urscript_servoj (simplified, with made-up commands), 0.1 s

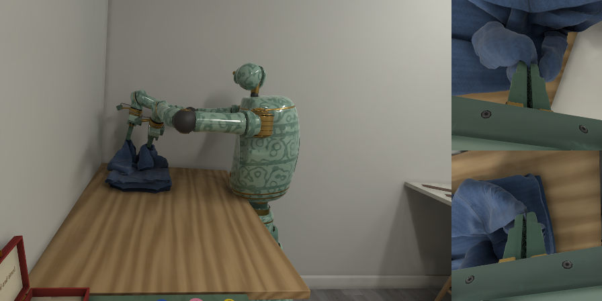R joints 87 7 -50 47 89 -119 -119, 686 -134 988, 21 3 -98, 14 -99 0, 3. L joints 97 22 -87 92 103 -73 102, 560 -19 988, 26 -44 -86, 12 -87 48, 3. Torso joints 289. Base. Camera 304 1646 1319, -7 -98 -19, -99 5 11
right: servoj([1.5218, 0.1218, -0.8656, 0.8207, 1.5520, -2.0804, -2.0719])
right: rq_move(249)
left: servoj([1.6992, 0.3826, -1.5251, 1.5973, 1.7950, -1.2725, 1.7808])
left: rq_move(249)
set_torso([0.289])
set_base([0.000, 0.000, 0.0000])

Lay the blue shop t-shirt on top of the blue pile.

right: servoj([1.5223, 0.1208, -0.8659, 0.8197, 1.5517, -2.0803, -2.0717])
right: rq_move(243)
left: servoj([1.6886, 0.4032, -1.5168, 1.6050, 1.7919, -1.2609, 1.7626])
left: rq_move(255)
set_base([0.000, 0.000, -0.0002])
